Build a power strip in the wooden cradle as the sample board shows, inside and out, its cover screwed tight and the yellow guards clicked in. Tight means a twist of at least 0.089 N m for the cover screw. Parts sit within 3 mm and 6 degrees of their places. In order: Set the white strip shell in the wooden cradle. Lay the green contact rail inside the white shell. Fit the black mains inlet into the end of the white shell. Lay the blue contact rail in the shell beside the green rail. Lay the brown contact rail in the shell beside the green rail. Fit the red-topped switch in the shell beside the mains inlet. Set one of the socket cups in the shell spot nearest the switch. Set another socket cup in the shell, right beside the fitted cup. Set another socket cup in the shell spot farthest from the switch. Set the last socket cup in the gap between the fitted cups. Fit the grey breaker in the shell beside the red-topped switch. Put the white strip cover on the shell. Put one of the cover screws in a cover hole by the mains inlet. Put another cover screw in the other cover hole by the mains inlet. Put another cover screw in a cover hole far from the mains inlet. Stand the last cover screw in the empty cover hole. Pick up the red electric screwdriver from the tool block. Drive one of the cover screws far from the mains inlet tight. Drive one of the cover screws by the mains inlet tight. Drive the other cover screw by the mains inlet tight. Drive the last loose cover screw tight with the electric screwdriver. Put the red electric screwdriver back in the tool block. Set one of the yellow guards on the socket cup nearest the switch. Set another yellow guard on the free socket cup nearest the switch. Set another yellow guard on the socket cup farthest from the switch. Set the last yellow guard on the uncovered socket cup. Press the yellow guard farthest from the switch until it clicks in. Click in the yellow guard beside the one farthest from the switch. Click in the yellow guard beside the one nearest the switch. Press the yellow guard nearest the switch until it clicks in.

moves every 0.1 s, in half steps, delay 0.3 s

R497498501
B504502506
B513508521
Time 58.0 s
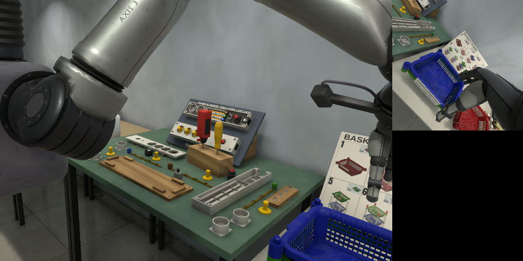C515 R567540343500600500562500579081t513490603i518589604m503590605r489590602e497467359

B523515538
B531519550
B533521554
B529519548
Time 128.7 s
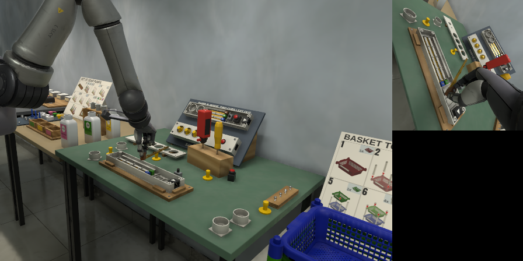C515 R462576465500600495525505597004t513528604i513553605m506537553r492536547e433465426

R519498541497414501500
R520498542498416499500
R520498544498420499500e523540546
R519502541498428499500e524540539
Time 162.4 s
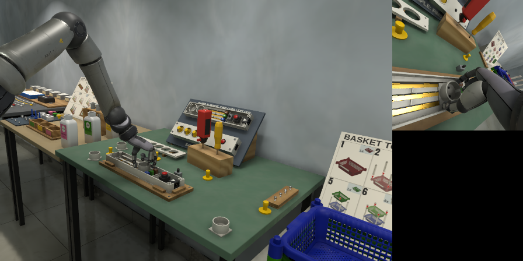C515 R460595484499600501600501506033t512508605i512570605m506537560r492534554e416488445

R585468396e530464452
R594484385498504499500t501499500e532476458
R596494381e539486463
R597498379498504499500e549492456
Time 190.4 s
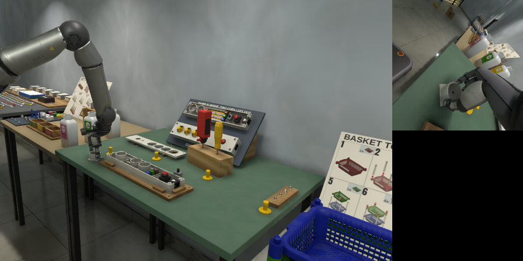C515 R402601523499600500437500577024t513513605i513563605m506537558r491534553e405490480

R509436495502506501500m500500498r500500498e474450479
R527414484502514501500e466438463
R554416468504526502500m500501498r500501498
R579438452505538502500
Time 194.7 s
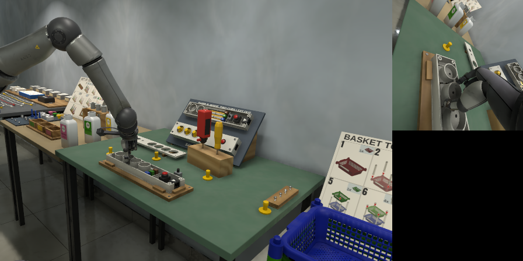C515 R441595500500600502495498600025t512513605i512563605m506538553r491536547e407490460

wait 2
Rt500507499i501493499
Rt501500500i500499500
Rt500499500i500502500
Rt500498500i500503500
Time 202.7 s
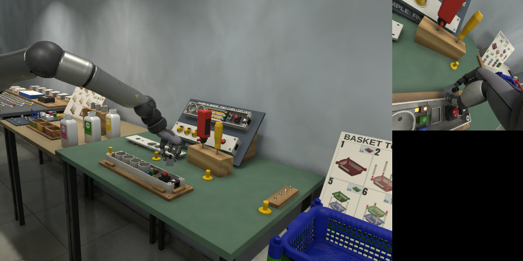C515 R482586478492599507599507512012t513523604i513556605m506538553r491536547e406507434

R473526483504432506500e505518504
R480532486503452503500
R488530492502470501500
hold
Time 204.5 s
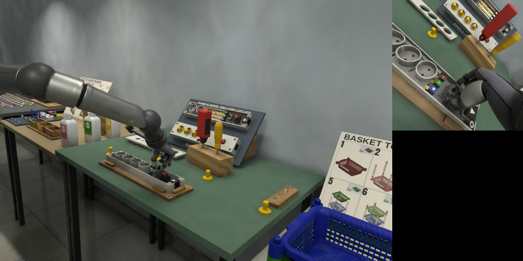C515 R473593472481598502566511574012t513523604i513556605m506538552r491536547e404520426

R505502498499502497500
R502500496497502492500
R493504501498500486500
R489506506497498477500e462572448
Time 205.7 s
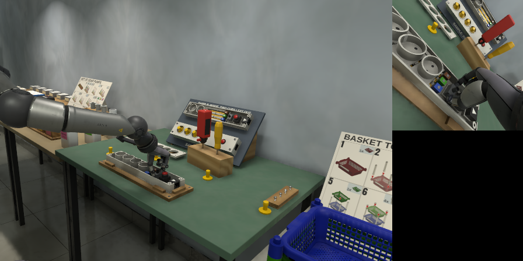C515 R472597472501600502568498574012t513523604i513556605m506538552r491536547e396536417

hold
Rt501506499i501493498
Rt500499500i500499500
Rt500498500i500501500
Rt500497500i500503500
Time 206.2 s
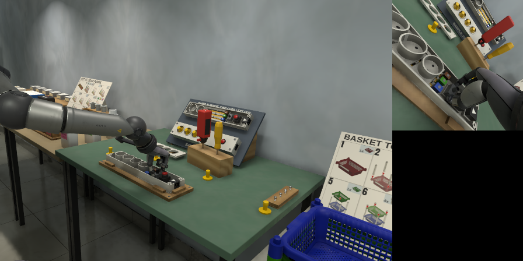C515 R472597472502600502568498573012t513523604i513556605m506538552r491536547e395536417

Rt500497500i500504500
Rt500497500
Rm500499502r500499502
Rt500498500
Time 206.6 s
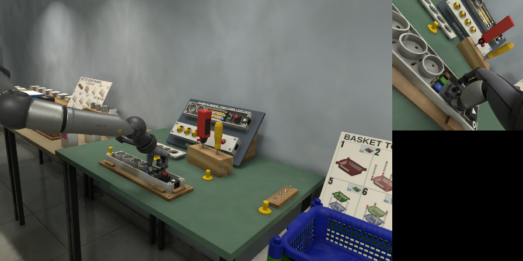C515 R472597472502600501568498574016t513520604i513559606m506538552r491536547e395536417

Rt500498500
hold
R498484505t500497500
R496458509
R490442537t500491500i500508500m500500503r500499503
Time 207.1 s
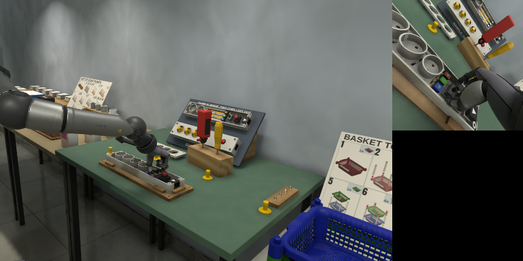C515 R472597472502600501568498574018t513519604i513562606m506537554r492535549e395536417

R481444579t500484500i500516500m500500505r500499504
R473458622t500478500i500523499m500499506r500499505
R469476646t500482500r500500504
R465490653499498502500m499500503
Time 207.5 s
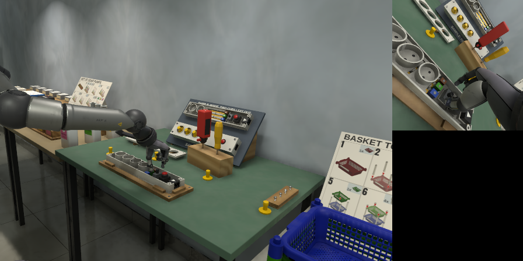C515 R472591475502600502568498573026t513513604i513566606m506537556r492534550e395536416

R465498655
R463500654499498502500r500500501
R461502658m500500501e543434638
R460502660e531456639
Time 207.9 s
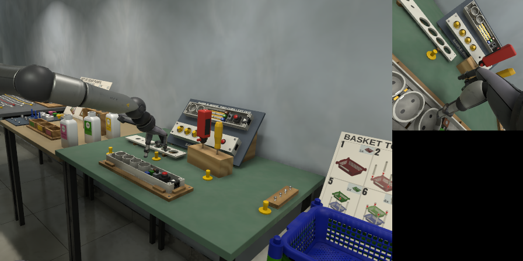C515 R467587499502600501568498574056t513493604i513586605m505537561r492534555e404521425

R460500660501498503500
R463500659
R464500657
R463506654
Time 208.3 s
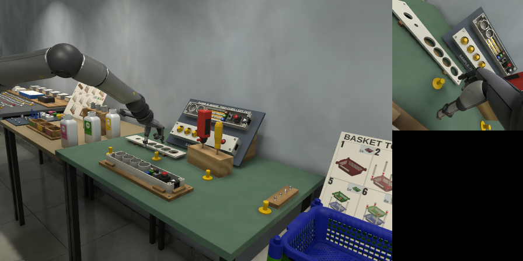C515 R462587525501600500567499574056t513493604i513586605m505537562r492534555e412508448

R464516653500500500500
R466528632
R474540600500498500500e484550589
R483536561
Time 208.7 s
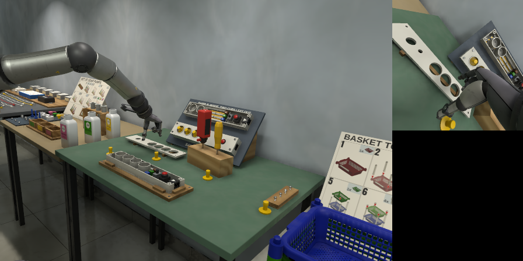C515 R456588551500600500567500575056t513493604i513586605m505537562r492534555e413506472

R491524529
hold
hold
hold
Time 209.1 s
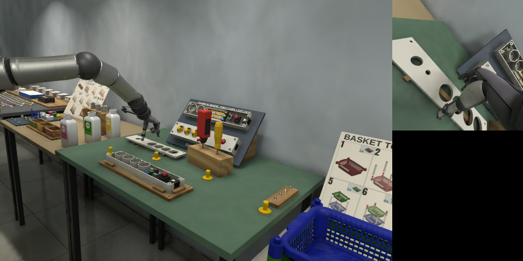C515 R452594567499600499566501575056t513493604i513586605m505537562r492534555e410513489

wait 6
Rt500499500i501501500m500501510r500499504
Rt500498499i503502499m499512529r499501521
Rt500497499i504503499m498531539r498523542
Ri504502500m499548532r498546542
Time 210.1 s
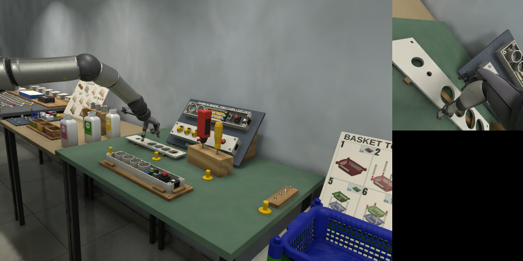C515 R452595568499600500566501575056t513493604i513586605m505537563r492534556e410514490

Rm500538515r499554525
Rm500523502
Rm500511499r500517498
Rr500506498
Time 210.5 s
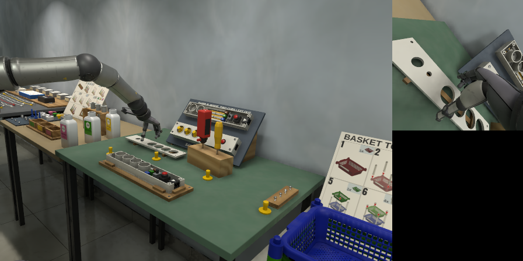C515 R452595568499600500566501575077t513490603i517587605m503572605r490563602e410514490

hold
Rr500501500
hold
hold
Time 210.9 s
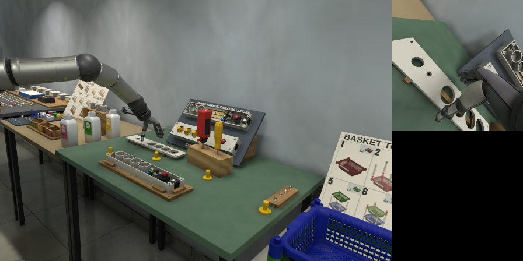C515 R452595568499600500566501575081t513489603i518589604m503589605r490590602e410514490

R498508499
R501526498501502498500t500502501i500498501m500499500r500499500
R501538498t500509501i500492501m500495500r500495500
R500540500i500493501
R497528501t500505501i500496500m500495500r500495500
R498516499m500495500r500495500
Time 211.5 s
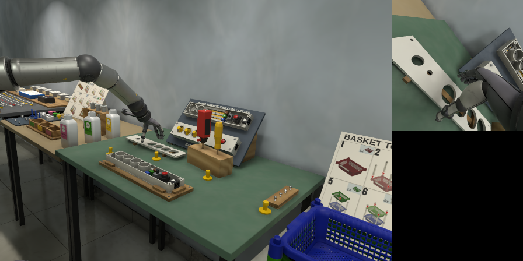C515 R452597567500600500566500575081t513490603i518588605m503589605r490589602e410515491

Ri500508498m500495500r500495500
Rt500495499m500495500r500495500
Rm500495500r500495500
Rm500495500r500495500
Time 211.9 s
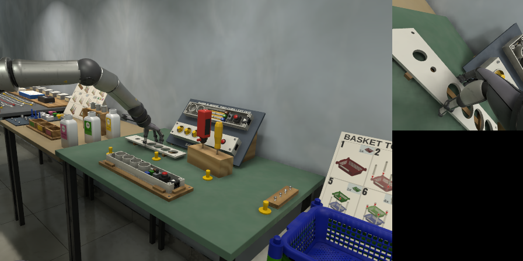C515 R453602568500600500567500575071t513497605i518580607m504582605r490582602e409518493

Rm500495501r500495500
Rm500495500r500495500
Rm500495500r500495500
Rm500495500r500495500
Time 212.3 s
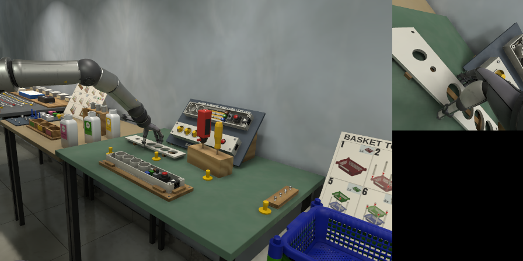C515 R453602567500600500567500575077t513492604i518587605m504576605r490576602e409518493

Rm500495500r500495500
Rt500508502i500497501m500499500r500503500
Rt500522503i500490502m500497499r500505500
Rt500535502i499483503m500494498
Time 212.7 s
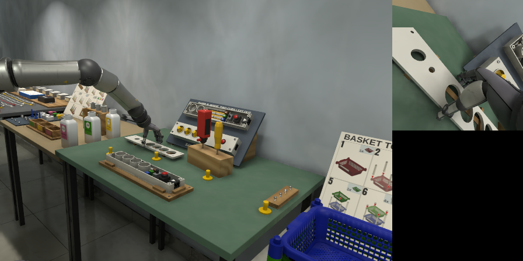C515 R453602568500600500567500575075t513491604i518587605m504571605r490571602e409518493

Rt500534501i499484503m500489498r500499500
Rt500528499i500489501m500483497r500493500
Rt499527499
Rm501482497
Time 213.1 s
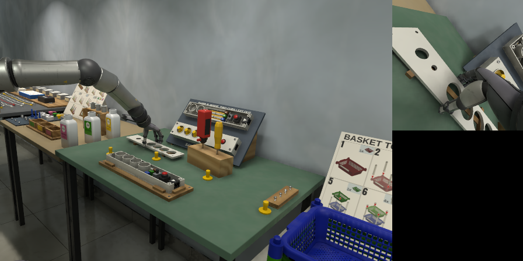C515 R453602567500600500567500575064t514500606i517578607m503575605r490575602e409518493

Rr501493500
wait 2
R497482501t497528499
R497458501
R497420501
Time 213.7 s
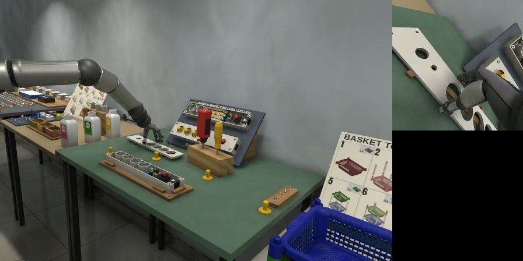C515 R453602567500600500567500575063t514500606i517576607m503574605r490574602e409518493

R496386500e504440467
R496360498e503434460
R496348498e499434458
R496344500e495438463
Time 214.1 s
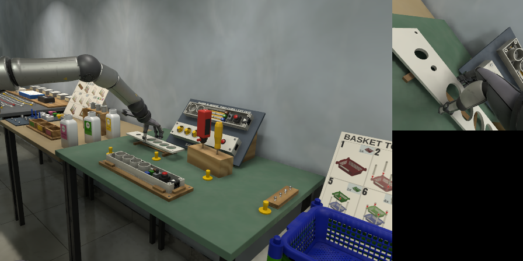C515 R453595568500600500567500574063t513499606i517575607m503574605r490573602e409515492

R496344500
R496348500
R496350498
R496366498t496528500i500492501
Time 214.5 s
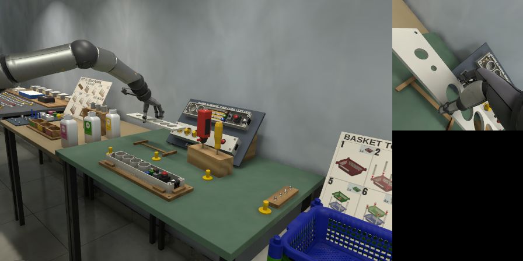C515 R453573568500600500567500574063t513499606i517575607m503574605r490573602e409504485

R496390500
R496426500
R497458501
hold
